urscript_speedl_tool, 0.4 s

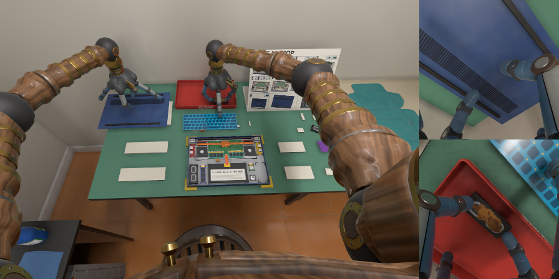R 52 778 739, 10 100 -1, -100 10 -2, 72, tips 0 -46 179, 115 0 177, 0 45 178, -115 0 177. L -395 739 687, -1 100 0, 3 0 -100, 54, tips 0 37 179, 146 0 157, 0 -37 178, -146 0 157. Base. Head -10 58. Camera 816, 0 85 52, 100 0 0

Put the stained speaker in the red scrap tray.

speedl(in_tool([-0.001, 0.001, 0.025, 0.00, 0.00, 0.00]), a=5) # right
rq_move(181) # right
set_thumb([0.000, 0.000, 0.000]) # right
set_index([0.000, 0.000, 0.000]) # right
set_middle([0.000, 0.000, 0.000]) # right
set_ring([0.000, 0.000, 0.000]) # right
speedl(in_tool([0.000, 0.000, 0.000, 0.00, 0.00, 0.00]), a=5) # left
rq_move(184) # left
set_thumb([0.000, 0.000, 0.000]) # left
set_index([0.000, 0.000, 0.000]) # left
set_middle([0.000, 0.000, 0.000]) # left
set_ring([0.000, 0.000, 0.000]) # left
set_base([0.000, 0.000, 0.000])
set_head([0.00, 0.00])
